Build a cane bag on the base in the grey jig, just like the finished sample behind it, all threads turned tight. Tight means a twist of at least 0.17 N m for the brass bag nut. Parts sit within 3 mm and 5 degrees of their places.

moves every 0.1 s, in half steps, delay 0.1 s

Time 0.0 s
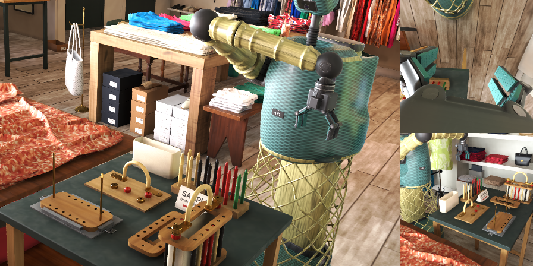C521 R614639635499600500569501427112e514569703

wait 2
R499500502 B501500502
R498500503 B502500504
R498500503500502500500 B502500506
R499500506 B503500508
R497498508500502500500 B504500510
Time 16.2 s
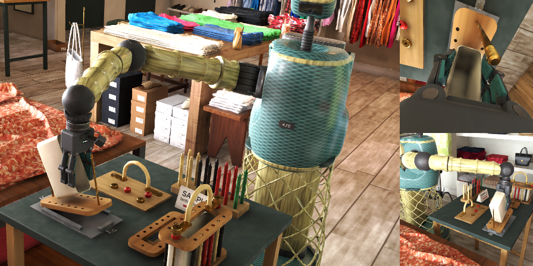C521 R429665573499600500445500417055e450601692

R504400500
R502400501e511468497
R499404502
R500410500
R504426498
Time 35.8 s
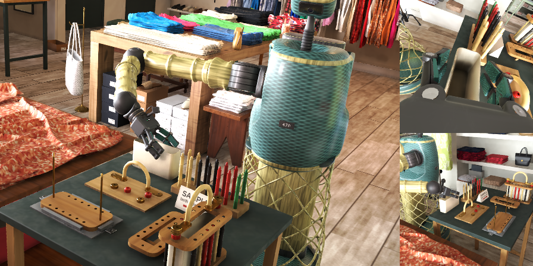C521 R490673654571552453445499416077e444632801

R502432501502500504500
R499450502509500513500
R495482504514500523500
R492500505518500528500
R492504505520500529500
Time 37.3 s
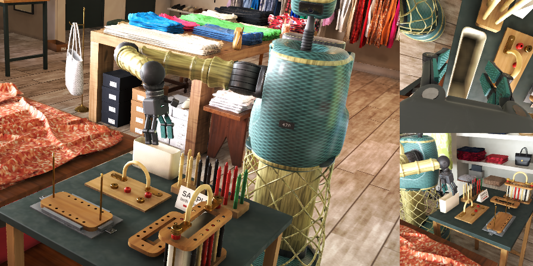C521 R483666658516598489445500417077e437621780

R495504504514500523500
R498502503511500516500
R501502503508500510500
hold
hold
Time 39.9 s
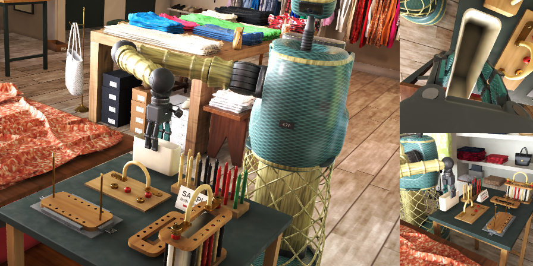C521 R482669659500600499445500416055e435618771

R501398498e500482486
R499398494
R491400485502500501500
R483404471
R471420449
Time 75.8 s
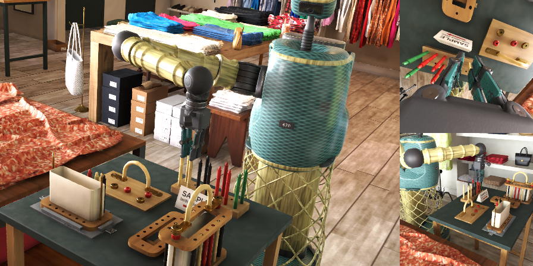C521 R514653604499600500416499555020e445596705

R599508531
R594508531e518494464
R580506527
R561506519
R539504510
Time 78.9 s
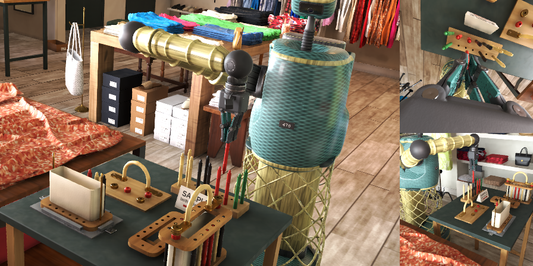C521 R539637613500600500416500555006e452584697

R419442478e490492531
R405464474e486506529
R398484471e483516527
R396500470e482520524
R394510469e485520521
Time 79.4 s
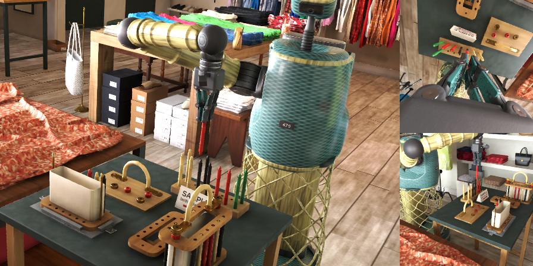C521 R516622607500600500416500555006e449584705

R396514470e487520518
R393516471e489520514
R393514471e491516511
R396514470e492516505
R396514470e494516501
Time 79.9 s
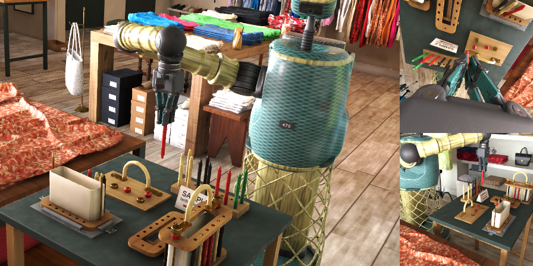C521 R486625598501600501416500555006e445589710

R396516470e497516498
R396516470
R394514469
R396514470
R398514471
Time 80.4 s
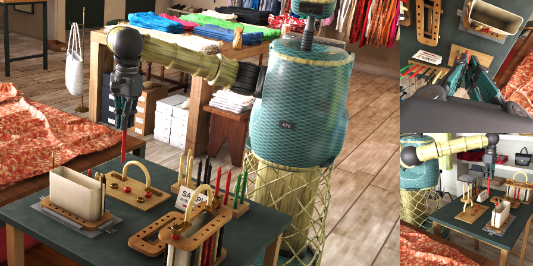C521 R457629590501600501416500555006e445593708

R402514472
R421512476
R442510483
R471504489
R492502495
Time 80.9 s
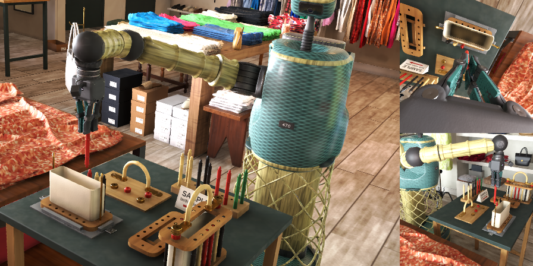C521 R433632584501600501416500555006e447594702

hold
hold
hold
R503512499
R504530500
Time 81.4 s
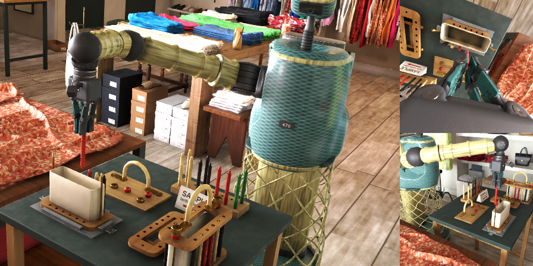C521 R432632583500600500416500555006e447594702

R502556501e490528505
R500578500e487538509
R501588498e489538507
R503582499e490534508
R502564501
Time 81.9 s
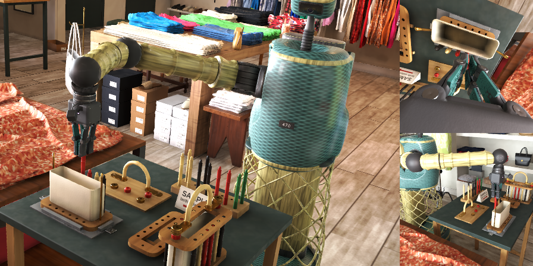C521 R432651583500600501416499555006e445602703

R502546501
R503528499
R502520501
R502516501
R503514499
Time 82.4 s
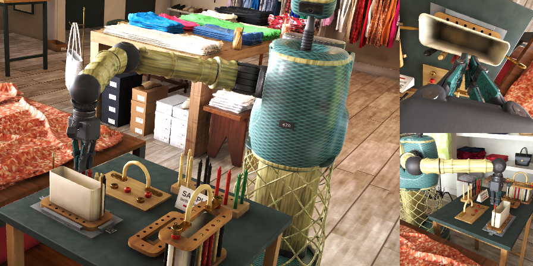C521 R432662584500600500416499555006e443606704

hold
hold
R502498501
hold
R500498500500500500510
R501498498500500500509
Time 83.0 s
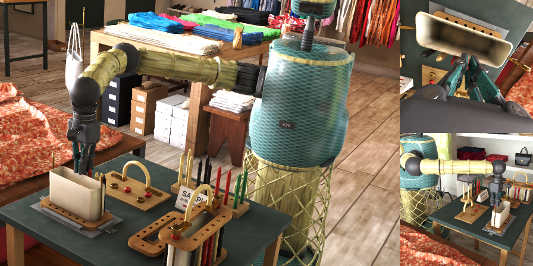C521 R432663584500600500416500555006e443607704

R503498499
hold
R502496501
R502482501
R503462502500500500505
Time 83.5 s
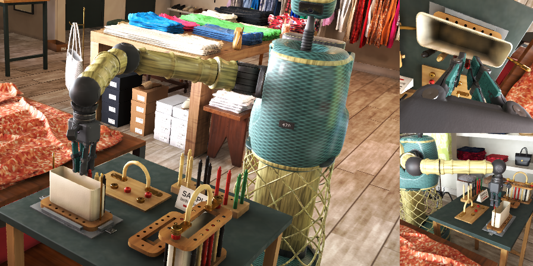C521 R432663583500600500416500555015e443607704

R513436506
R526420514
R554440534
R580476550e484496549
R590500556e483506550
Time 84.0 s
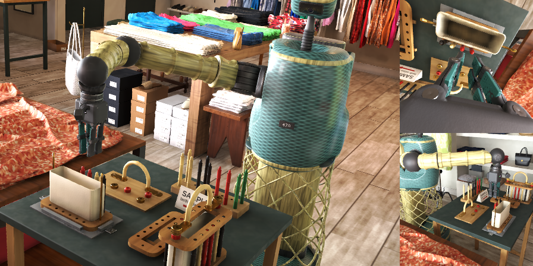C521 R439648587499600500416500555020e443601708

R592510557e485506547
R595510559e487504544
R595508559e489504540
R593510558e492506532
R594512557
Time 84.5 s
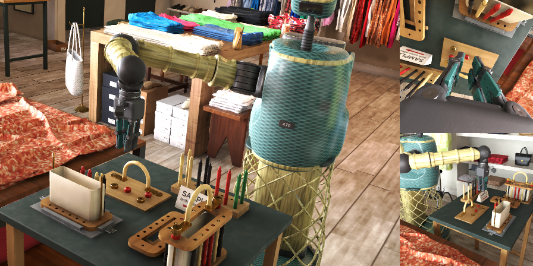C521 R464650603499600499416499555020e439602721

R594510557
R596510558
R595510559
R593512558
R593510556e499502506
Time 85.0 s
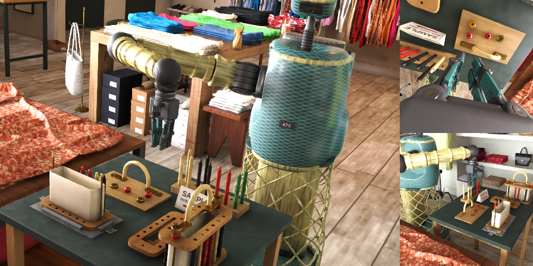C521 R489653619499600499416499555020e437602728

R589510553e499502502
R571508545e501498498
R553506533e500500496
R530504516
R513502506
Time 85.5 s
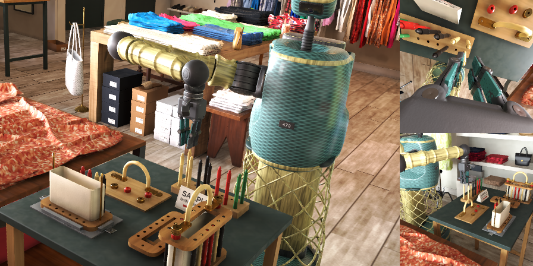C521 R510655632499600499416500555020e437601729

hold
hold
hold
R501510498
R500518500
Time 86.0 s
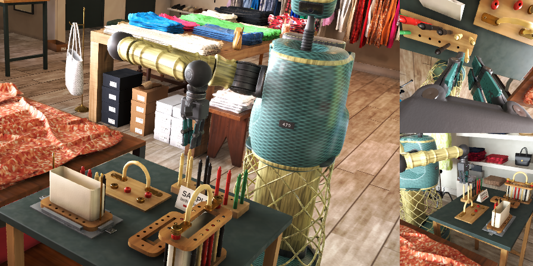C521 R511655633500600500416500555020e437601729

R500528500
R502532501
R502526501
R501514498
R501506498
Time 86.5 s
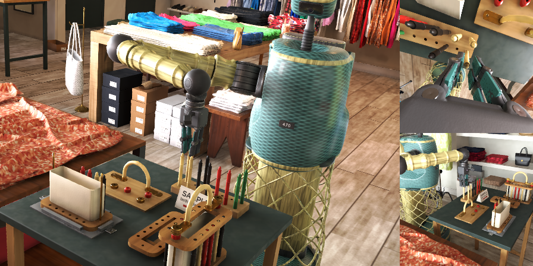C521 R511662633500600500416500555020e437604729

R502502501
R502500501
R502500501500500500480
hold
hold
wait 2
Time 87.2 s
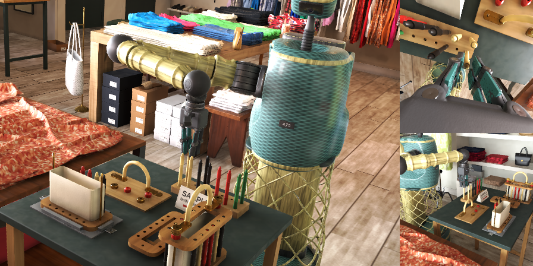C521 R511663633500600500416500555020e437604729

hold
hold
hold
R501490498
R501476498
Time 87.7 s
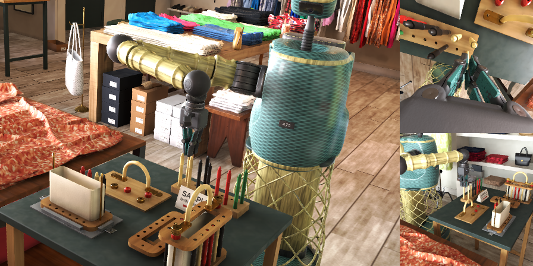C521 R511663633500600500416500555005e437604729

R497454498
R488430493
R467430482e503486502
R439452466
R417474455
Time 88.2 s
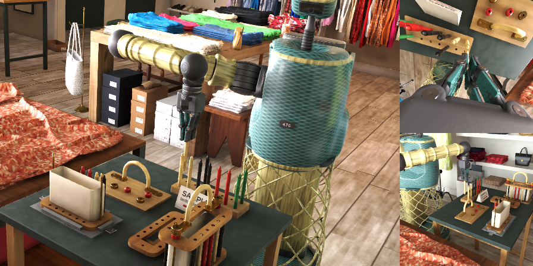C521 R506648630500600500416500555005e438600730

R410482451
R412482452
R412482452
R410484451
R410484451e503504480
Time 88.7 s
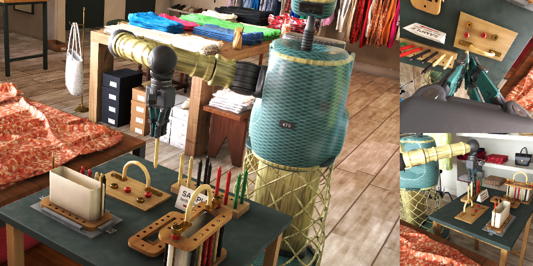C521 R481643617501600501416500555005e438599729

R412484452
R412484452
R410482451
R410482451
R412484452
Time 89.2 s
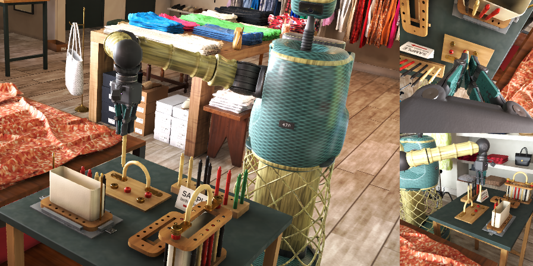C521 R456638603501600501416500555005e439599723

R412484452
R412482452
R417482452e516498451
R428486460
R447492472
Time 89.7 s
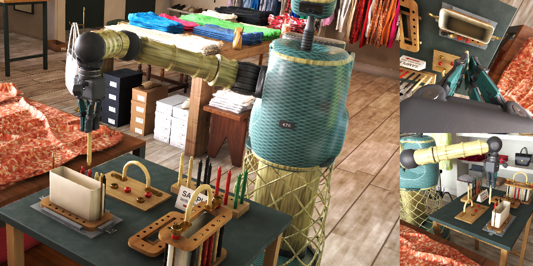C521 R432633591501600501416501555005e443596710

R467494482
R486496492
hold
hold
R501512498
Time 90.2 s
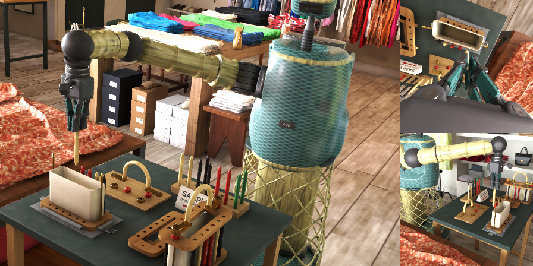C521 R426632587500600500416500555005e445596705

R502530497
R501556498
R502578501
R502588501
R501582498
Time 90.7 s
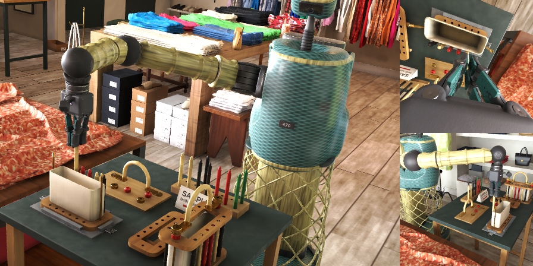C521 R426646587500600500416499555005e444600706

R503564499
R502544501499500502500
R502530501
R502520501
R503516499
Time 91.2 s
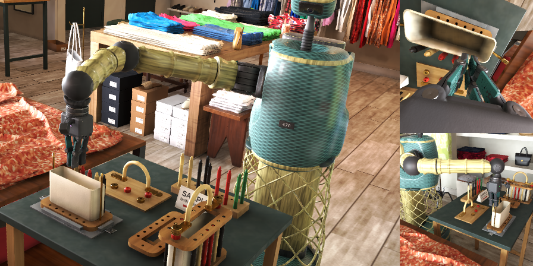C521 R426661587499600500416499555005e442606707

R503514499e498514496
hold
hold
hold
hold
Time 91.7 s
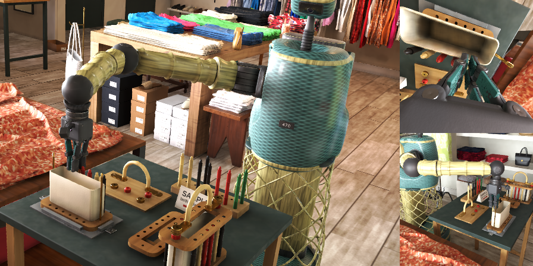C521 R426663587499600500416499555005e442608707

R500500500500500500510
R500500500500500500509
hold
hold
R503496499
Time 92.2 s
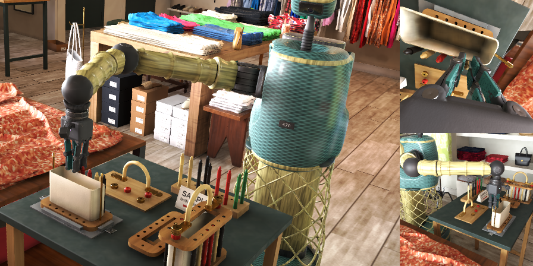C521 R426664587499600500416499555015e442608707

R502480501
R503460502500500500505
R514434504
R531420510
R563442520
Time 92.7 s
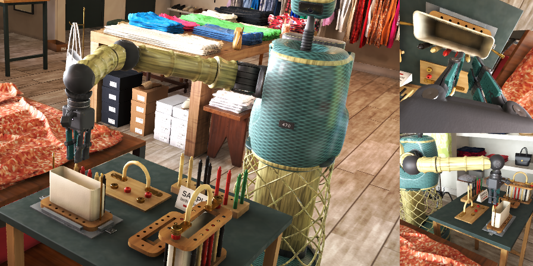C521 R428653587499600500416499555020e442605707

R590476533
R602498538
R603506539
R604510537e491508525
R606510538
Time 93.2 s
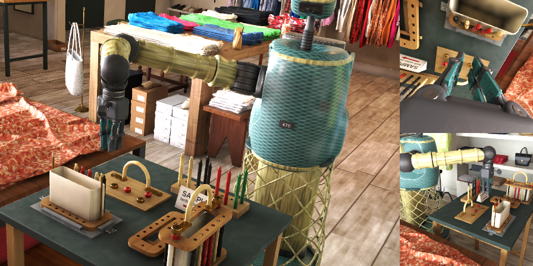C521 R453648597498600500416499555020e440601716

R606510538
R604508537
R606510538
R607510536e500500500
R605508535e501500494
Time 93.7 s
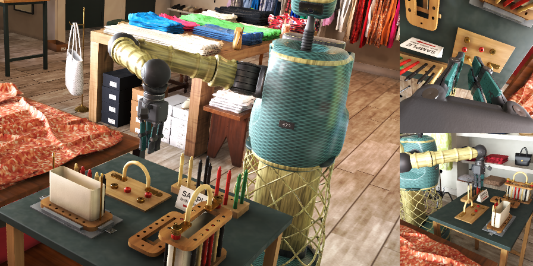C521 R482651607498600500416499555020e439601720

R606508538e503496492
R606510538e504496486
R606510538
R604510537
R599508534
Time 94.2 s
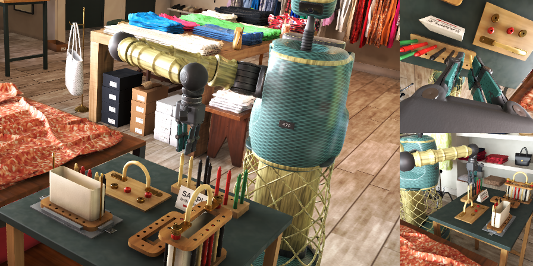C521 R510654617499600500416499555020e440599717

R581506529
R560506521
R533504511
R512502503
hold
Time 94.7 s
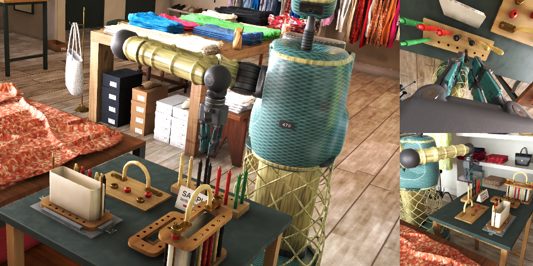C521 R526655623499600500416499555020e443596711

R502500501
hold
hold
R501508498e497514498
R501518498e497514498
R500528500e499510497
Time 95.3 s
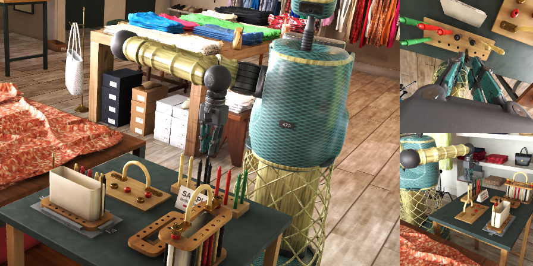C521 R526656623499600500416500555020e443597710

R500530500e496516500
R502526501e497516498
R502518501e498506499
hold
hold
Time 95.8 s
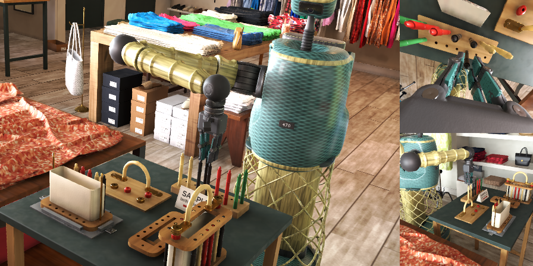C521 R526663623500600500416500555020e442600710

R500500500500500500480
hold
hold
hold
R503496499
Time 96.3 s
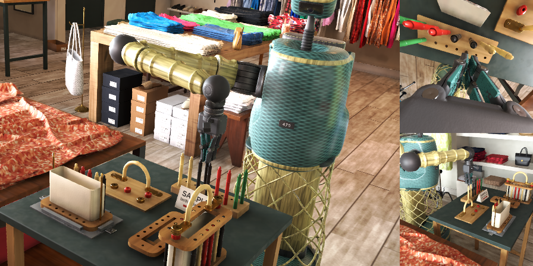C521 R526663623500600500416500555005e442600710

R501482498
R500462500
R502432501
R500408500
R490396496e506466509
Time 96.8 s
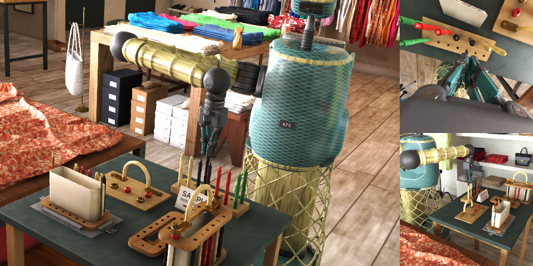C521 R526655623500600500416500555005e443596711

R480398494
R461406487
R441416482
R423438476
R409462472e493508519
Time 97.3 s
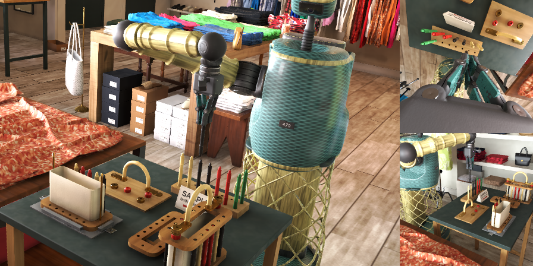C521 R517628621500600500416500555005e444588715

R400484468e489520517
R397498469
R397508469
R397514469
R397516469
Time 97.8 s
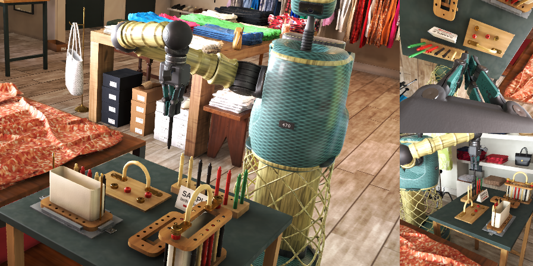C521 R490623612500600501416500555005e442591720

R397516469
R398514467e497514498
R398514467e498516492
R400516468e499514490
R399516470e501512484
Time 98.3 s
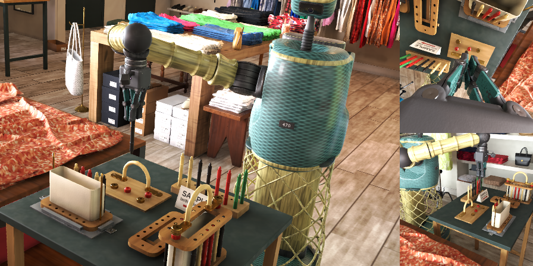C521 R462626603501600501416500555005e441595720

R398514467
R398516467
R400514468
R405514471
R425512477
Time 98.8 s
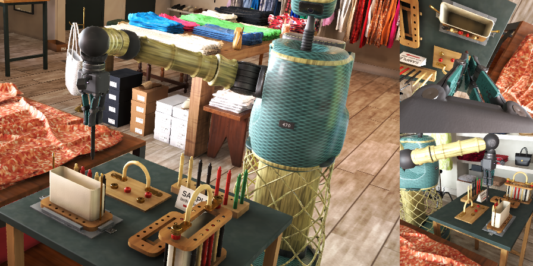C521 R433630595501600501416500555005e442596713

R448508482
R471504489
R490502496
hold
R501500498
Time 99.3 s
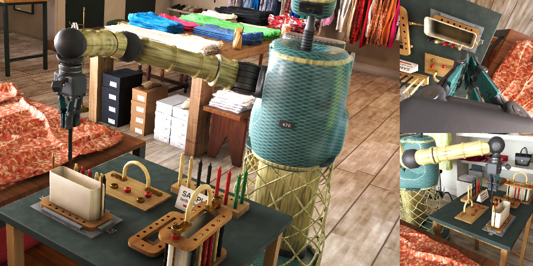C521 R420632591500600500416500555005e444597707

R501500498
hold
R502502501
R502512501
R500528500
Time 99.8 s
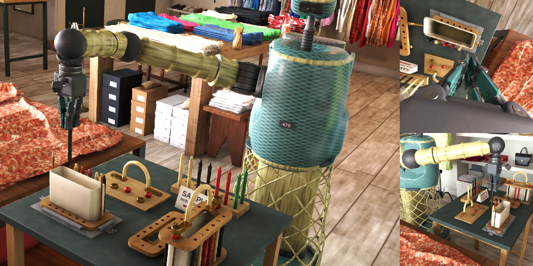C521 R420632591499600500416499555005e444597707

R500554500
R500578500
R503588499e489540510
R503582499e490540508
R503564499
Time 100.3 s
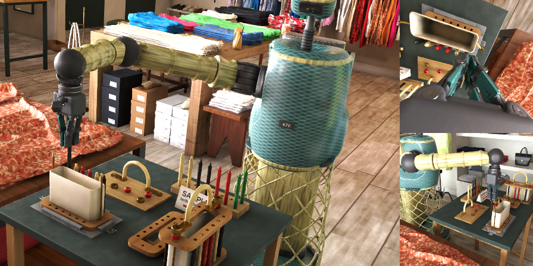C521 R420649591499600501416499555005e442603709

R502544501
R502528501
R502520501
R503516499
R503514499
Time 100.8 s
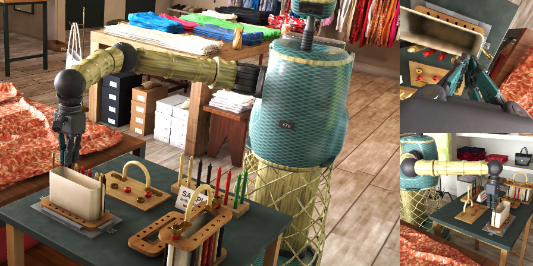C521 R420661591499600500416499555005e441608710

hold
hold
hold
hold
R500500500500500500510
R500500500500500500509
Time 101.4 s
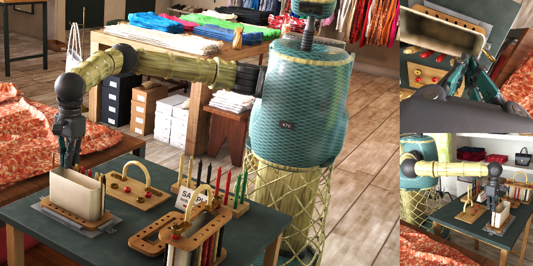C521 R420663591499600500416499555005e441609710

hold
R503498499
R503496499
R502482501
R503462502500500500505
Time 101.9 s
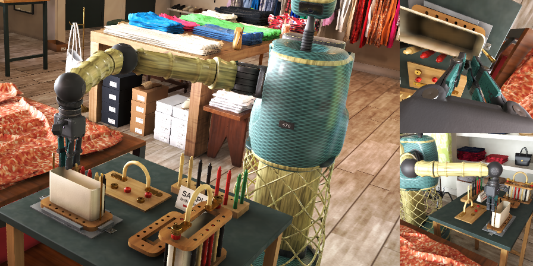C521 R420663591499600500416499555015e441609710

R512434503
R527420505
R561440512
R592474520
R603498524e491502530
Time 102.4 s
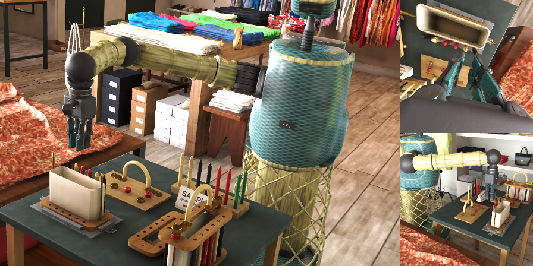C521 R430648593499600500416499555020e441603712

R605506525e491508525
R606508524
R606510524
R607510525
R607510525
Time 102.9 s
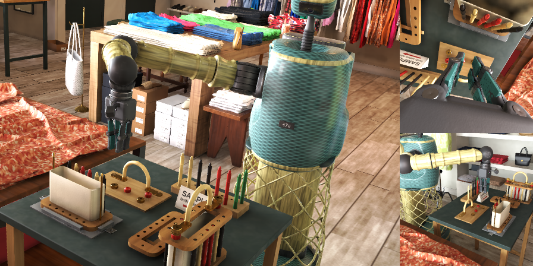C521 R458650600499600500416499555020e439603718

R606510524
R606510524e500502496
R607510525e503502488
R607510525e504496486
R606508524e508496476
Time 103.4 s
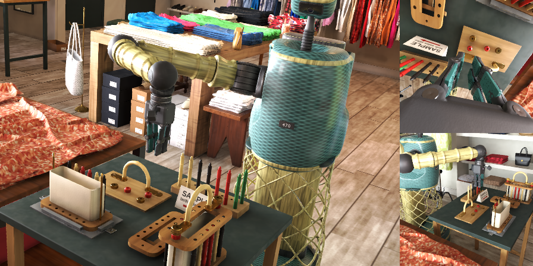C521 R487652606499600500416499555020e440602718

R607508522
R607510522
R599508522
R580508519
R558506513
